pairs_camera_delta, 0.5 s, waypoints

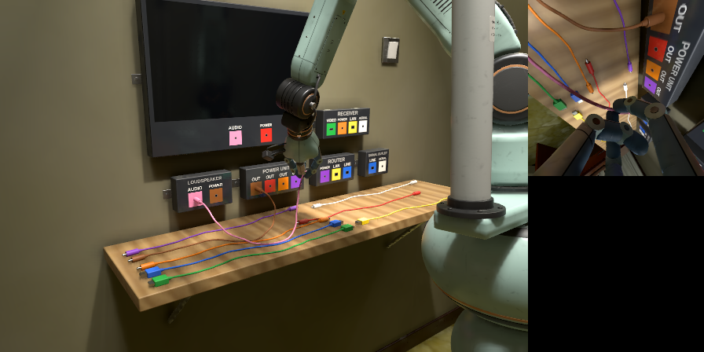R 106 -3 1058, 12 67 73, 15 -74 66, 14, tips 0 29 102, 8 0 142, -9 -1 142. Base. Camera 1171, -1 -98 -22

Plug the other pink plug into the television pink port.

position x=-103 y=-67 z=-61 rotation rx=+0.2 ry=-32.7 rz=-7.2 grip=+2 thumb thumb_x=+0 thumb_y=+0 thumb_z=+0 index index_x=-17 index_y=-3 index_z=-11 middle middle_x=+17 middle_y=-2 middle_z=-10 | base forward=+0 left=+0 turn_left=+0.0
